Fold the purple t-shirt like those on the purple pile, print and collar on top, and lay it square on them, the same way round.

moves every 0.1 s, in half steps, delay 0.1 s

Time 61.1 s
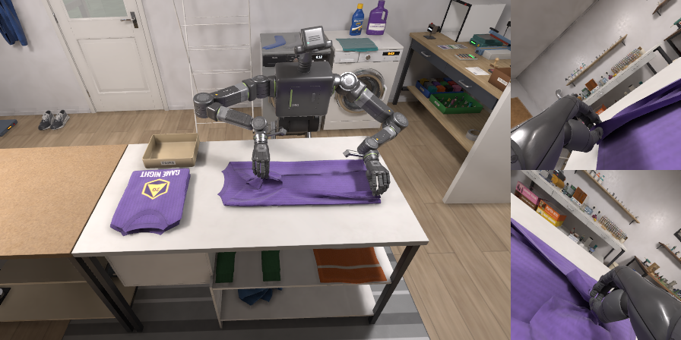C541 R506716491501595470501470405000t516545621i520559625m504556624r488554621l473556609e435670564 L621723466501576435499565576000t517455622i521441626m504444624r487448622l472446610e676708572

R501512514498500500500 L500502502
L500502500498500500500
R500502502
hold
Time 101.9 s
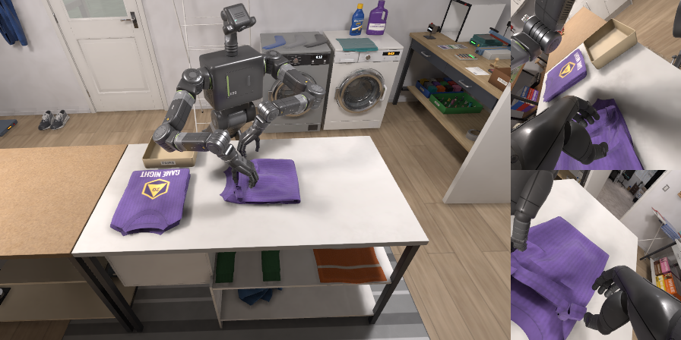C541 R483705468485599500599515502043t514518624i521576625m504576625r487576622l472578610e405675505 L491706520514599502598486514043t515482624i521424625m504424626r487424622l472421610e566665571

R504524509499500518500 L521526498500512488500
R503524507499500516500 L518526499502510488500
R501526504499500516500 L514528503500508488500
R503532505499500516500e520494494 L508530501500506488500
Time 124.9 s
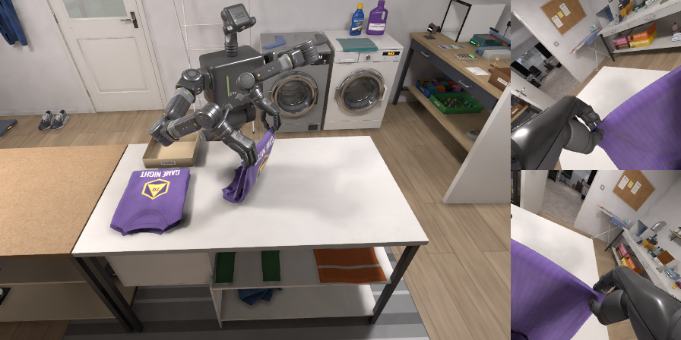C541 R490671461513599502591489459004t517541622i520561626m504560626r487554622l472556609e403665503 L513671514507599489409511541003t518459623i522441626m504442625r487447622l472446609e553612570

R491448504494514489500i500484494 L518450491496514489500e504466523
R493450505494516489500 L520452490494514491500e509468526
R497450504494516491500 L522450490494514491500e510472524
R500450502494516491500 L527450489492516490500
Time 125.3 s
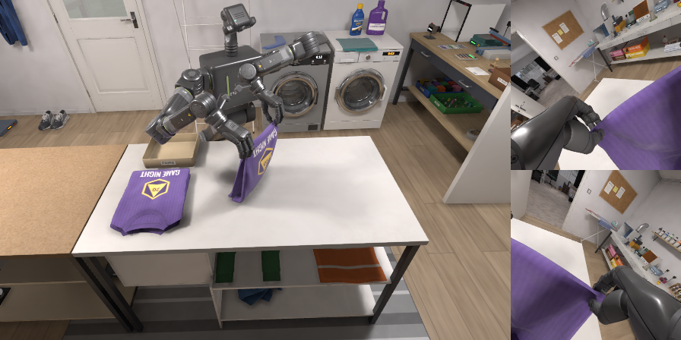C541 R488660461521598496584480450004t516542622i521561626m504560626r487554622l473555609e399662503 L517660511513598484415520550003t518459623i522441626m504442625r487447622l472446609e555605575

R504452503494516489500 L529452485492516490500
R506452503492516488500 L534454484492516490500
R507454503492516490500 L534454482494516489500
R509454504491516492500 L536456482492516490500
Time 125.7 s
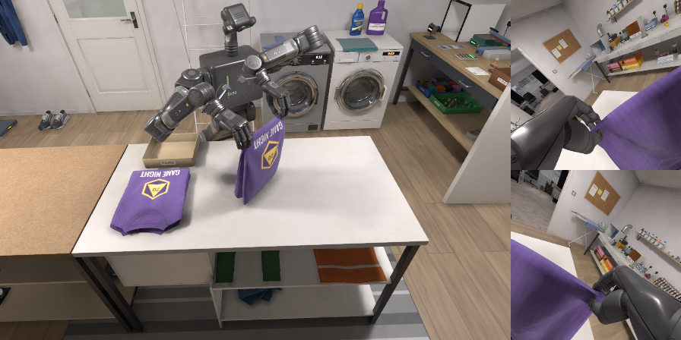C541 R488651461527596490577472443004t516542622i522561626m504560626r487554622l473555609e399660503 L522651508517596478422527557003t519459623i522441626m504442625r487447622l472446609e558602579

R512456502492516490500 L536456482492516490500
R512458502492516490500 L538460483491516492500
R512462502493514493500 L536462482491516492500
R514464503493514493500 L536464482491516492500
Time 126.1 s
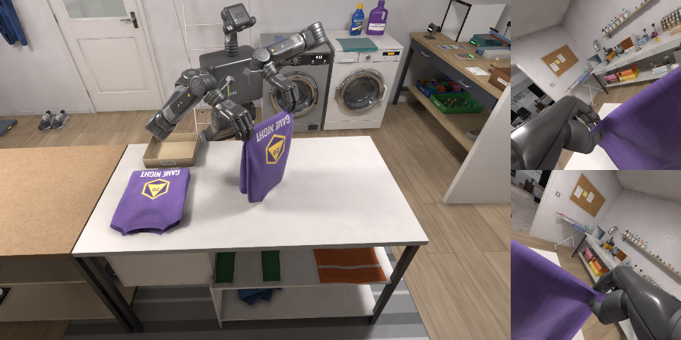C541 R491640461531593480567463436004t516542622i522561626m504560626r487554622l473555609e402657501 L531641502521593470432536564002t519459623i522440626m504442625r487447622l472446609e565601585

R514466503493514493500 L534466484493514493500
R511468504493514495500 L531468486493512495500
R511470504493512495500 L527470485493512495500
R511474504493512495500 L525474486493510495500
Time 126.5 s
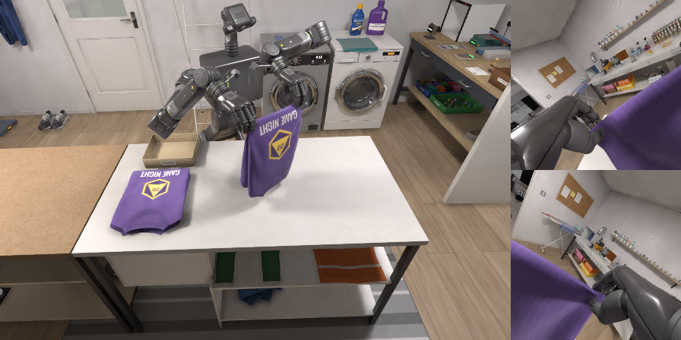C541 R493634460533591474560459432004t516542622i522561626m504561626r487554622l473555609e405655501 L537634498522591465440541568002t519459623i522440626m504442625r487447622l472446609e568601588

R509480504495510495500 L522480490495508495500
R507488505 L513490496496506497500
R503496505e502486498 L506496501
hold
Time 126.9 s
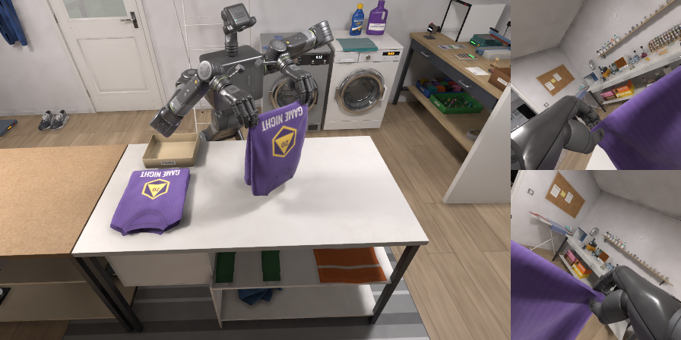C541 R495630460534589469554454430004t516542622i522561626m504561626r487554622l473555609e408653500 L541630495523589460445545570002t519459623i522440626m504443625r487447622l472446609e571602591

hold
hold
hold
hold
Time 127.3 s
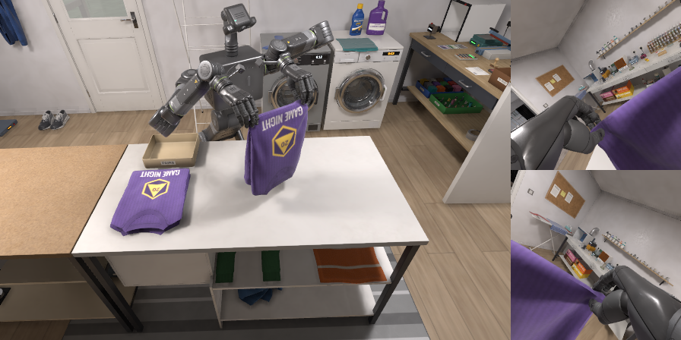C541 R495630460534589469554455430004t516542622i522561626m504561626r487554622l473555609e407652500 L541630495522589460445545570002t519459623i522440626m504443625r487447622l472446609e571602591

L501502504
hold
hold
hold
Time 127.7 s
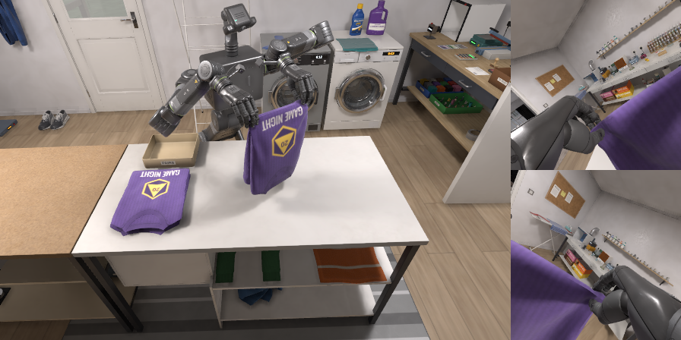C541 R495630460534589469555455430004t516542622i522561626m504561626r487554622l473555609e407652500 L541630496522589460445545570002t519459623i522440626m504443625r487447622l472446609e571602591

hold
hold
hold
L501500504
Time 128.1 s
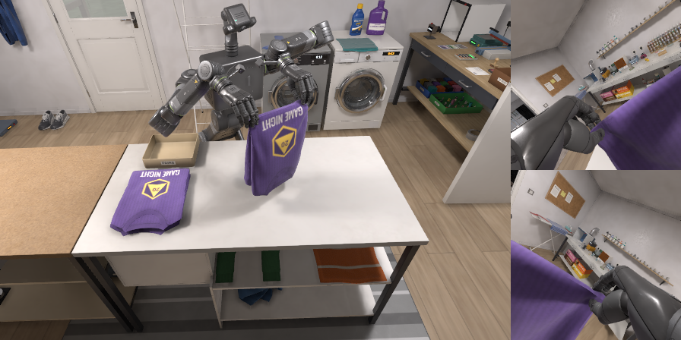C541 R495630460534589469555455430004t516542622i522561626m504561626r487554622l473555609e407652500 L541630496522589460445545570002t519459623i522440626m504443625r487447622l472446609e571602591

hold
hold
hold
hold
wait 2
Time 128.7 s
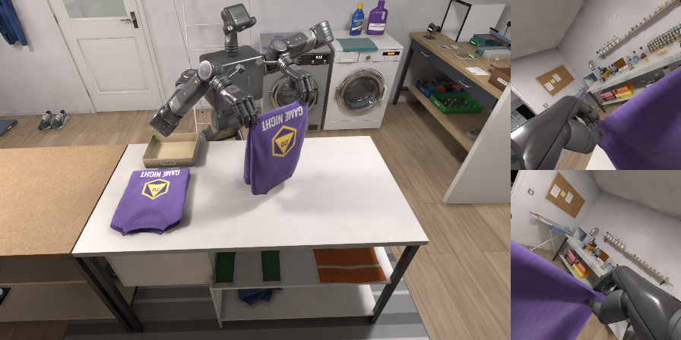C541 R495630460534589469555455430004t516542622i522561626m504561626r487554622l473555609e407652500 L541630496522589460445545570002t519459623i522440626m504443625r487447622l472446609e571602591

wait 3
B499498497
B497492489
B493482475
B488472460
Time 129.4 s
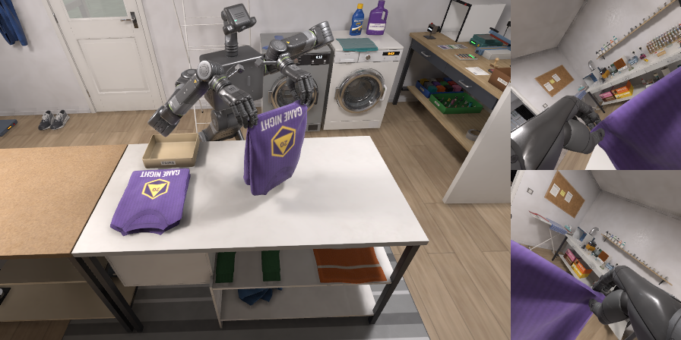C541 R491630460533589468553455429004t516542622i522561626m504561626r487554622l473555609e400652501 L538630494521589460447545571002t519459623i522440626m504443625r487447622l472446609e567602587

B483462447
B479455437
B477450430
B475447425
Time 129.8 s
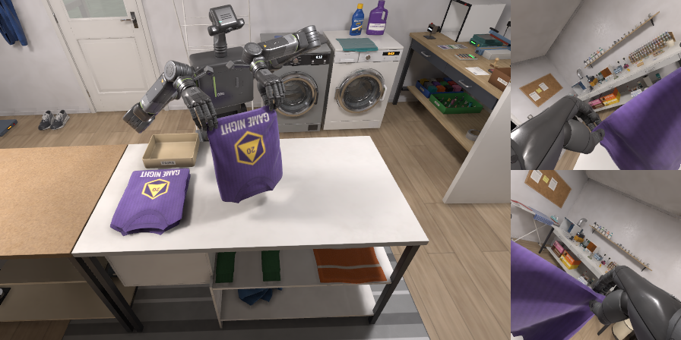C541 R455630456528589464543455422004t515542622i522561626m504561626r487554622l473555609e373652509 L505630484516589457457545578002t519459623i522440626m504443625r487447622l472446609e549602574

B474446423
B474447424
B476449426
B478453433
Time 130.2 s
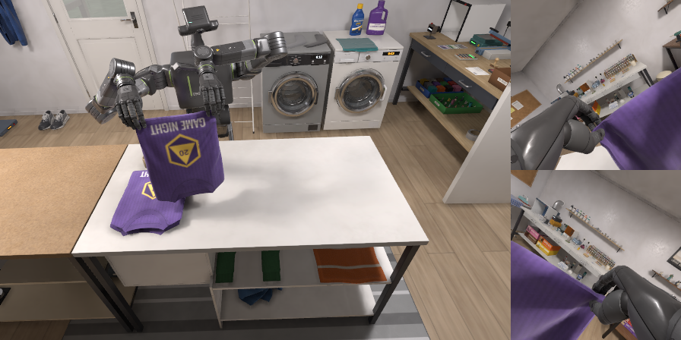C541 R395630462520589459525455415004t515542622i522561626m504561626r487554622l473555609e328652532 L451630479506589455475545586002t519459623i522440626m504443625r487447622l472446609e514602557

B481459442
B485468454
B490477467
B495487481
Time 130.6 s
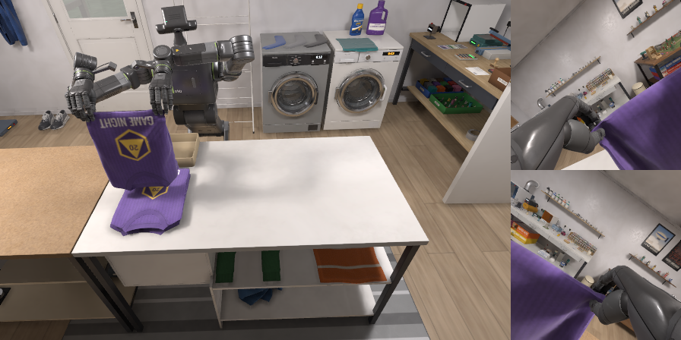C541 R350630477513589456510454412004t514542622i522561626m504561626r487554622l473555609e297652556 L407630483499589454490546589002t520459623i522441626m504443625r487447622l472446609e485602548

hold
hold
hold
hold
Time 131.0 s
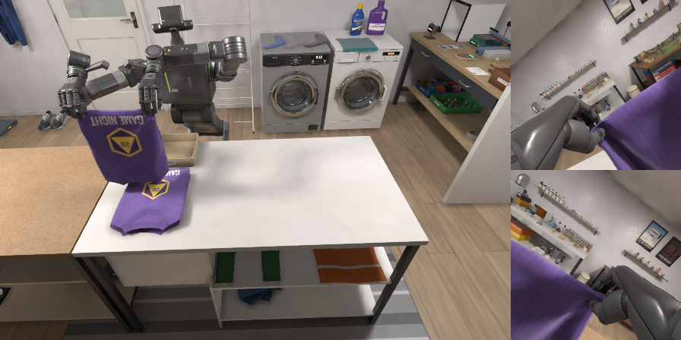C541 R343630479511589455507454411004t514542622i522561626m504561626r487554622l473555609e292652560 L401630484497589454493545589002t520459623i522440626m504443625r487447622l472446609e479602547

hold
hold
hold
hold
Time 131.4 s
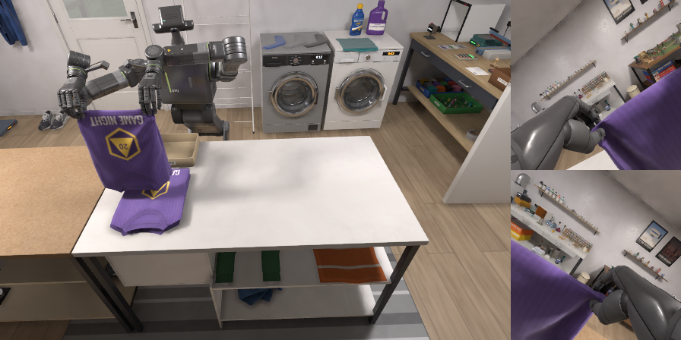C541 R343630480511589455507454411004t514542622i522561626m504561626r487554622l473555609e291652561 L400630484497589454493545589002t520459623i522441626m504443625r487447622l472446609e478602547

L506502501
hold
hold
hold
